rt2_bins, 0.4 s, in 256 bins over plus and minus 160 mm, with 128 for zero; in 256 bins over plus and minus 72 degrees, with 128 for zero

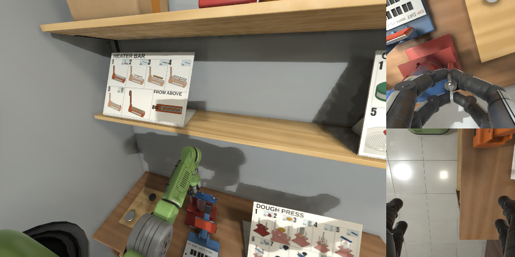R 219 -582 234, 0 0 -100, 100 3 0, 126, tips 18 -74 147, 18 74 147, -18 74 147, -18 -74 147. L 538 178 228, 0 0 -100, 35 94 0, 0, tips 19 5 145, 18 -9 146, -18 -5 145, -18 9 146. Base. Camera 118 28 872, 83 28 -49, 32 -95 0

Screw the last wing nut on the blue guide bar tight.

0 128 128 128 128 128 128 0 128 128 128 128 128 128 128 128 128 128 128 128 128 128 128 128 128 105 255 128 128 128 128 128 128 128 128 128 128 128 128 128 128 128
